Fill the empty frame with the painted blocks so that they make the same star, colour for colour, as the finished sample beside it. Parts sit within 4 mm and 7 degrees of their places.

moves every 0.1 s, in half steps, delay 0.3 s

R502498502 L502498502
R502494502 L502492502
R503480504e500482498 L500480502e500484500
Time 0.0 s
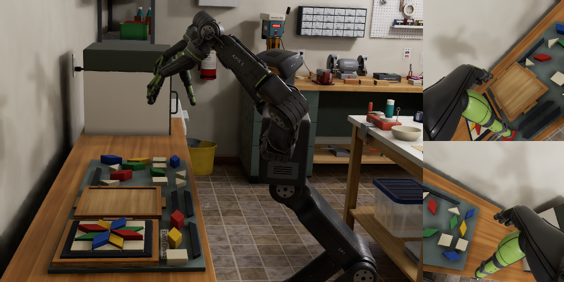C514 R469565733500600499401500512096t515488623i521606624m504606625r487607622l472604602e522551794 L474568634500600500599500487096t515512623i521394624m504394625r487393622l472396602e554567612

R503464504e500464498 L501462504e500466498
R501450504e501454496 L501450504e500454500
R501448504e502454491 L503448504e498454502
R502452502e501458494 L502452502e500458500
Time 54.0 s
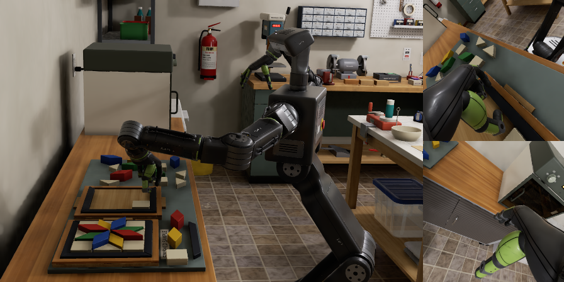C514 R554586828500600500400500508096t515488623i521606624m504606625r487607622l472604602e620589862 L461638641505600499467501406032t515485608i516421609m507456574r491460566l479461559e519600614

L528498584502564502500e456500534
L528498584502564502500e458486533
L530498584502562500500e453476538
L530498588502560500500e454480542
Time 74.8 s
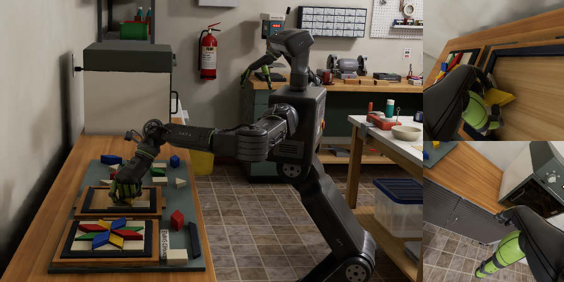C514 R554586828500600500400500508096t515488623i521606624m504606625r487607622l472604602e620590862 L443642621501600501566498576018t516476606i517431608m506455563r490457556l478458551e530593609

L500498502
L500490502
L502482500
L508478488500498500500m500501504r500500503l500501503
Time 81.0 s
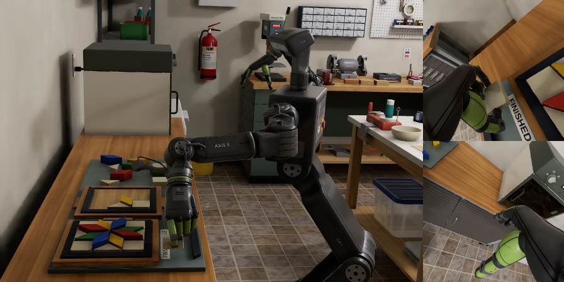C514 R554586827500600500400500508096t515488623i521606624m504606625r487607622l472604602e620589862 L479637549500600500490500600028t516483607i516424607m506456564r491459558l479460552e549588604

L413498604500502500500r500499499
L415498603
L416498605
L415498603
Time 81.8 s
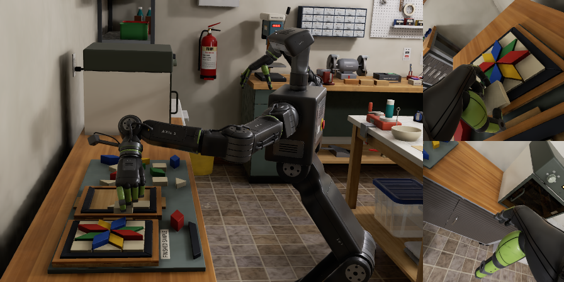C514 R554586827500600500400500508096t515488623i521606624m504606625r487607622l472604602e620589862 L443635592500600500491500600029t516483607i516424607m506455563r490458556l478459551e520594614

L448510564
L470516541
L488516519500500500500
hold
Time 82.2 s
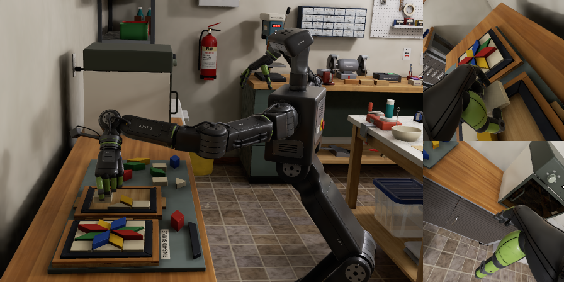C514 R554586828500600500400500508096t515488623i521606624m504606625r487607622l472604602e620589862 L427636612500600500492500600029t516483607i516424607m506455563r490458556l478459551e503596627

hold
L502496500
hold
L500500502
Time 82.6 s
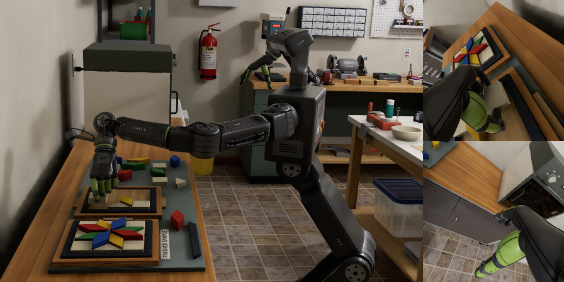C514 R554586828500600500400500508096t515488623i521606624m504606625r487607622l472604602e620589862 L424639615500600500492500600029t516483607i516424607m506455563r490458556l478459551e498597632

L502506502
L502510502
L502510500
L502512500
L502514500
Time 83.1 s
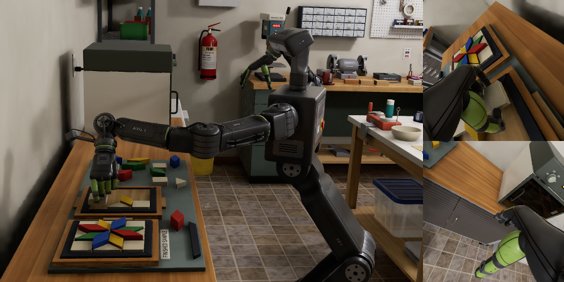C514 R554586828500600500400500508096t515488623i521606624m504606625r487607622l472604602e620589862 L424640616500600500492500600029t516483607i516424607m506455563r490458556l478459551e498597632

L502512500
L500504500
L500500500
L500500500
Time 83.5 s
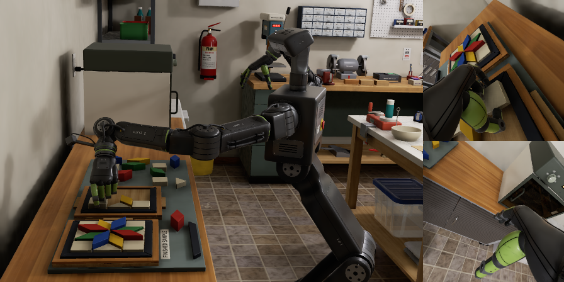C514 R554586828500600500400500508096t515488623i521606624m504606625r487607622l472604602e620589862 L424643615500600500492500600029t516483607i516424607m506455563r490458556l478459551e498598632

hold
hold
hold
hold
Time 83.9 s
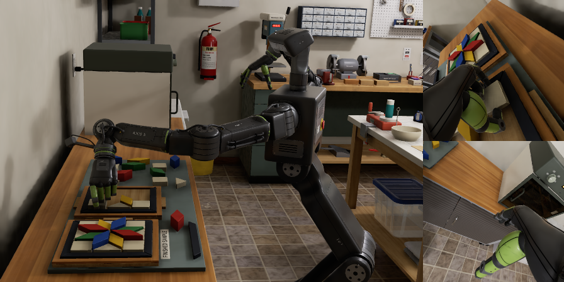C514 R554586828500600500400500508096t515488623i521606624m504606625r487607622l472604602e620589862 L423644615500600500492500600029t516483607i516424607m506455563r490458556l478459551e498599632

L502498500
L504498499
hold
L504498499
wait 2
Lt500495499i501506499r500499499
Lt500498500i500502500r500499500
Lt500501500i500499500r500501500
Lt499503501i499497501r500501500
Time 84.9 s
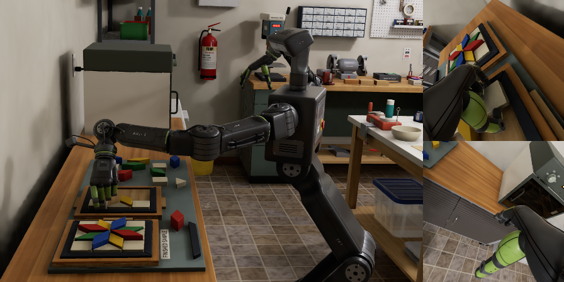C514 R554586828500600500400500508096t515488623i521606624m504606625r487607622l472604602e620589862 L424644615500600500492500600029t516483607i516424607m506455563r490457556l478459551e498599632

Lt500502501
hold
L502496500i500499501
L502488500
L504480497i500499501
L513472493500502500500m500501504r500501502l500500502
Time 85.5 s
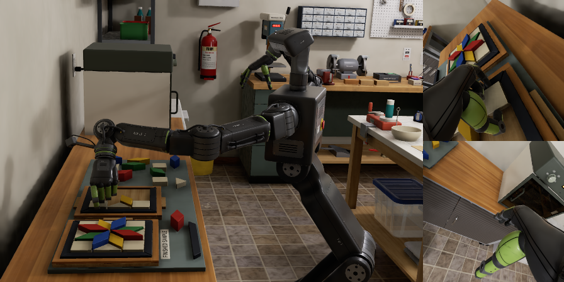C514 R554586828500600500400500508096t515488623i521606624m504606625r487607622l472604602e620589862 L424644615500600500492500600032t516486608i516422608m506455563r490458556l478459551e498599632

L524470487500508500500t499500500m500501506r500501506l500501503
L545476472502518500500m500500506r500500505l501503504
L565484458502530500500m500500506r500500503l501502505
L579490449500542500500m500500505r500500502l500500503
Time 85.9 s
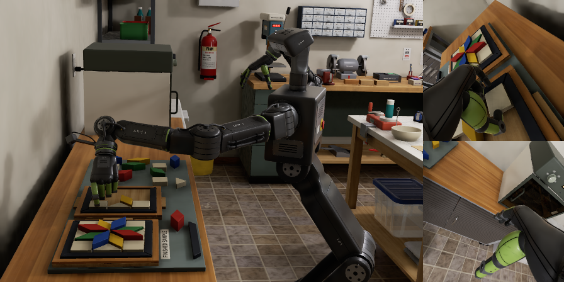C514 R554586828500600500400500508096t515488623i521606624m504606625r487607622l472604602e620589862 L425641614500600500493500600033t516486608i516421609m506455564r490459557l478459552e499598631

L583494448500550500500m500501504r500500502l500500503
L584496450500556500500r500500502
L581498455502558500500m500500501r500500502l500500502
L579498455502558498500r500500502e629472463
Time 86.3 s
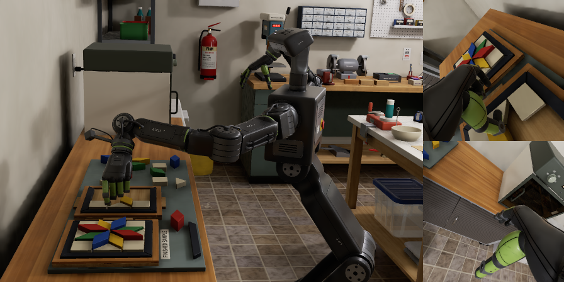C514 R554586828500600499400500508096t515488623i521606624m504606625r487607622l472604602e620589862 L437637606500600500514500599033t515486608i516420609m506456572r490459562l479461557e515595616

L576496454500560500500e626476478
L574498454500560500500e622478489
L576498452500560500500e608488498
L574496452502560500500
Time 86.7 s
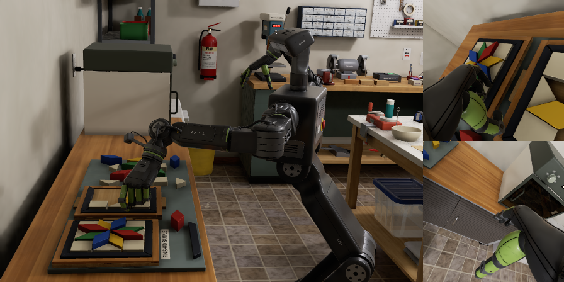C514 R554586827500600500400500508096t515488623i521606624m504606625r487607622l472604602e620589862 L454637596501600500553500585032t515486608i516420609m506457574r490459565l478461559e543589605

L576498452502558500500
L580500451500556500500
L580502451500552500500e559534510
L572512454500546498500
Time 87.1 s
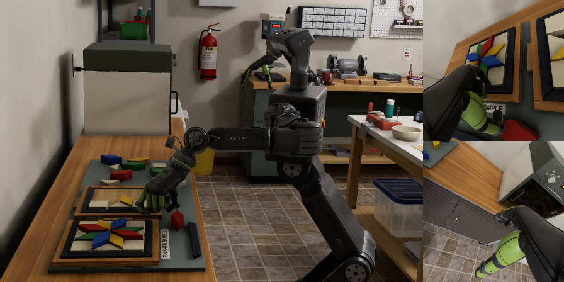C514 R554586827500600500400500508096t515488623i521606624m504606625r487607622l472604602e620589862 L471637586500600500585500553032t515486608i516420609m506456574r490459565l478461560e567586604

L560520463500536498500
L540526475500522500500
L520526490500512500500
L506516499
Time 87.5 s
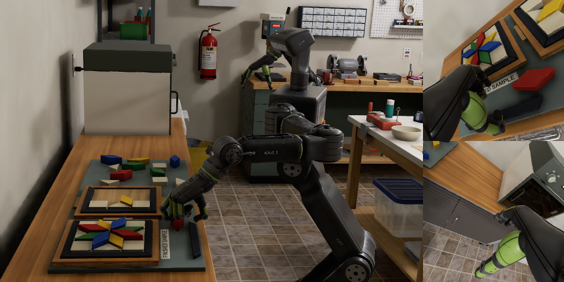C514 R555586827500600500400500508096t515488623i521606624m504606625r487607622l472604602e620589862 L488638575499600500598500518032t515486608i516420609m506456574r490459565l478461560e580591607

hold
hold
hold
hold
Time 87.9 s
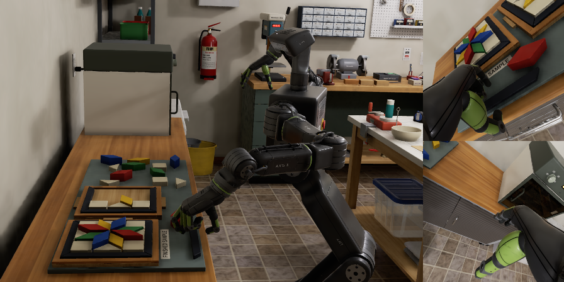C514 R554586827500600500400500508096t515488623i521606624m504606625r487607622l472604602e620589862 L493644571499600501600501507032t515486608i516420609m506456574r490459565l478461560e583595607

hold
L496498503
hold
L496498503
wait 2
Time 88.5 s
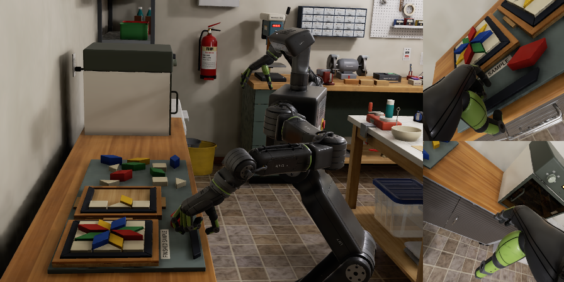C514 R554586827500600500400500508096t515488623i521606624m504606625r487607622l472604602e620589862 L493644571499600500600500507032t515486608i516420609m506456574r490459565l478461560e583595607

L498500502t501496498i501506498
L498502502t502488498i502512499
L498504502i501511499
L498504500t501490500i500505500
L498504500t500494500i500505500
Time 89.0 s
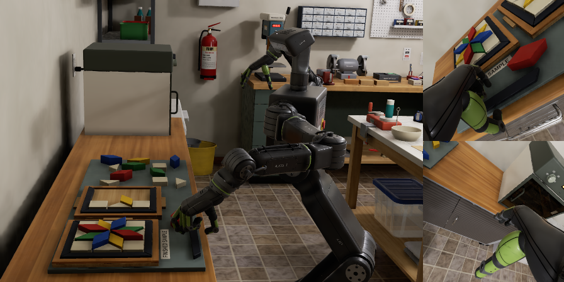C514 R554586827500600500400500508096t515488623i521606624m504606625r487607622l472604602e620589862 L493644572500600500600500507028t516483607i516424608m506456574r490459565l478461560e582595607

L496502503t499500500i500501500
L496502503t500505499i501505499m500500499r500500499l501500499
L498504502498498498500t500501500i500502500m500500501r500501501l501500500
L498504502t500500499i500501499m500500501
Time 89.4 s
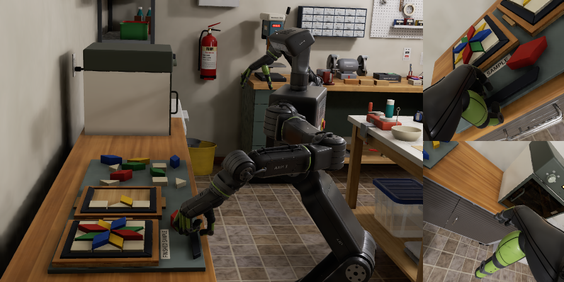C514 R554586827500600500400500508096t515488623i521606624m504606625r487607622l472604602e620589862 L493645571500600500600500507011t517471607i517434608m506456574r490459565l478461560e582596607

L498502502500500500500t500496499i500502499m500500499r500500499l500500499
L498502502t500499500i500501500m499500500r499500500l499500500
L498504502t500498499i500503499m500500499r500500499l500500499
L498504502t501498501i500499501m500500501r500500501l500500501
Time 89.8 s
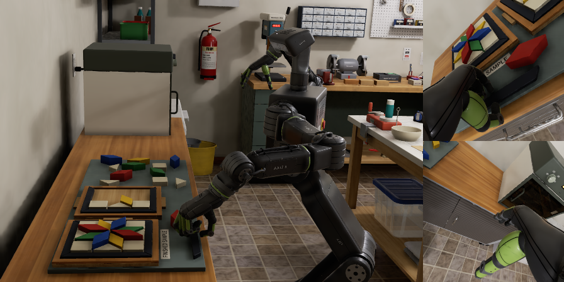C514 R554586827500600500400500508096t515488623i521606624m504606625r487607622l472604602e620589862 L493646571500600500600500508012t517473606i518436607m506457574r490460566l479461559e582595607

L498504502t500498500i500501500
Li500499501
hold
hold
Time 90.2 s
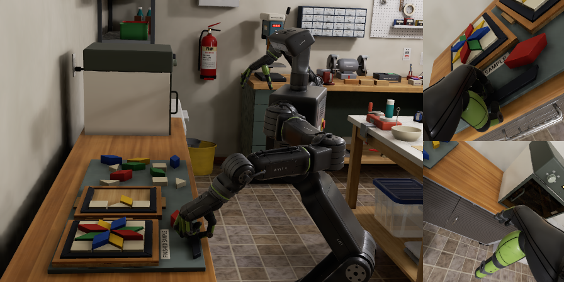C514 R554586827500600500400500508096t515488623i521606624m504606625r487607622l472604602e620589862 L493647572500600500600500508009t517470606i518437607m506457574r490460566l479461559e582596607

Lt500496501i500505500
hold
Lt500499500i500503499
Lt501499498m500500499r500500499l500500499
Lt501498498i501503498m500500497r500500497l500500497
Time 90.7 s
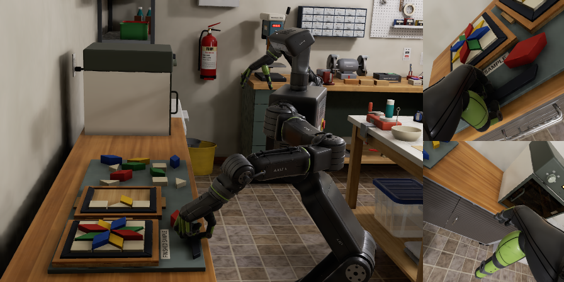C514 R554586827500600500400500508096t515488623i521606624m504606625r487607622l472604602e620589862 L493647572500600500600500508006t517468607i518438608m506457574r490460566l479461560e582596607

Lt501496498l501500497
Lm500500497r500500497
Li500504498m500500497r500500497l501499498
L498496500m500500497l500500498
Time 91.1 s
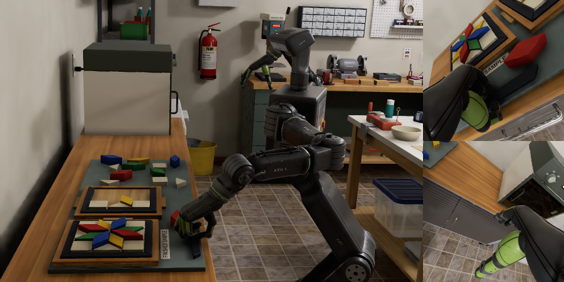C514 R554586827500600500400500508096t515488623i521606624m504606625r487607622l472604602e620589862 L493648572500600500600500508006t517468606i518438608m506457572r490460564l478461558e582596607

L498494500
L498484502t500497499m500499498r500499498l500499498
L499472504
L492456512500506500500
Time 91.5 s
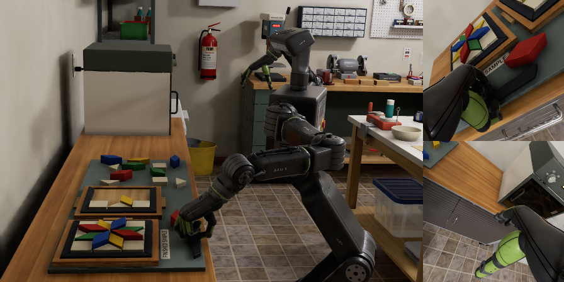C514 R554586827500600500400500508096t515488623i521606624m504606625r487607622l472604602e620589862 L493647571500600500600500508006t518468606i518438608m506457569r490460561l479460555e582596607

L481438526500514500500
L464440552500526498500
L447462578500536500500
L435484593500544500500
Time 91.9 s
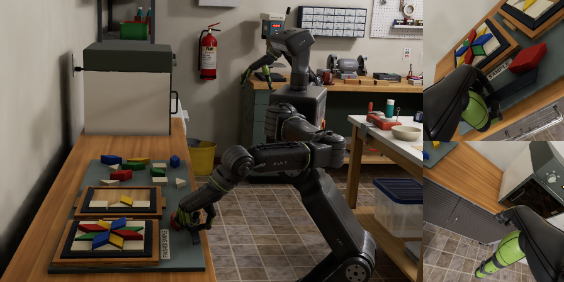C514 R554586827500600500400500508096t515488623i521606624m504606625r487607622l472604602e620589862 L492640573500600500600500505007t518469607i518439608m506456567r490459559l479459553e582594607

L432494598500550500500
L436498595500552500500
L437500593502554500500
L437500591502554500500
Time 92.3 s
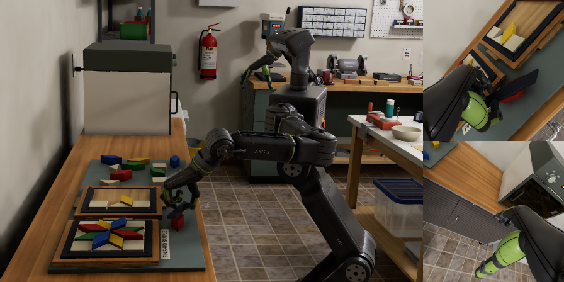C514 R554586827500600500400500508096t515488623i521606624m504606625r487607622l472604602e620589862 L480633589500600500597500477007t518469607i518439608m506456567r490459559l479459553e575593605

L437498591500554500500
L439498590500556500500
L439498590500556500500
L437498593500554500500
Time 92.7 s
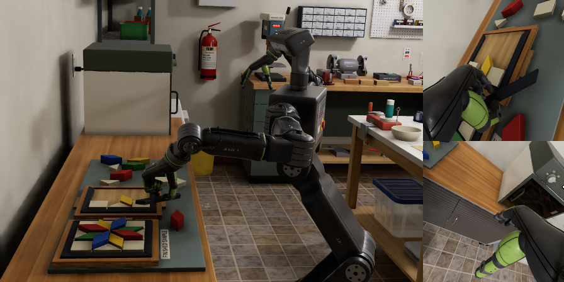C514 R554586827500600500400500508096t515488623i521606624m504606625r487607622l472604602e620589862 L468633606500600500583500445007t518469607i518439608m506456567r490459559l479459553e559593603

L437498593500552500500
L437498593502550500500
L436500595500548500500
L438504595500542500500
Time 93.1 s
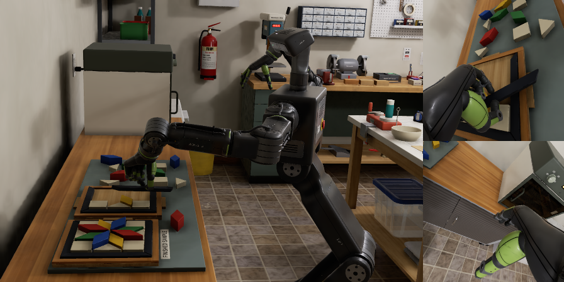C514 R554586827500600500400500508096t515488623i521606624m504606625r487607622l472604602e620589862 L453633628500600500549500413007t518469607i518439608m506456567r490459559l479459553e539593606

L442508587500534500500
L456516566500524500500
Re500502500 L475526538500514502500e463500530
L493522516500506502500
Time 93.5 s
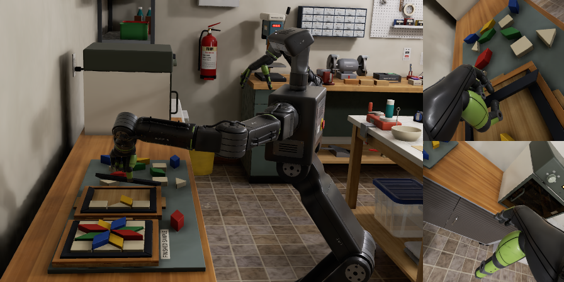C514 R554586828500600500400500508096t515488623i521606624m504606625r487607622l472604602e620589862 L439634648500600500517500402007t518469607i518439608m506456567r490459559l479459553e516592616

L501508504
Lt500496498i501503499m500500499r499499499
hold
hold
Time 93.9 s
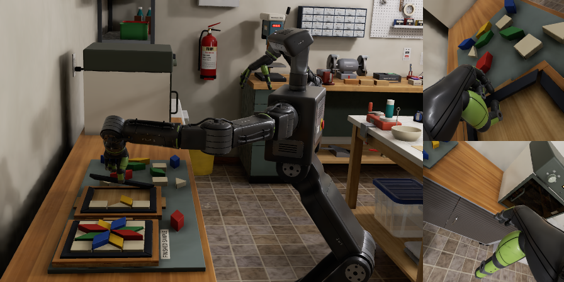C514 R554586828500600500400500508096t515488623i521606624m504606625r487607622l472604602e620590862 L434639656500600500508500400007t518469607i518439608m506456567r490459559l479459553e506592623

hold
hold
L504498497
hold
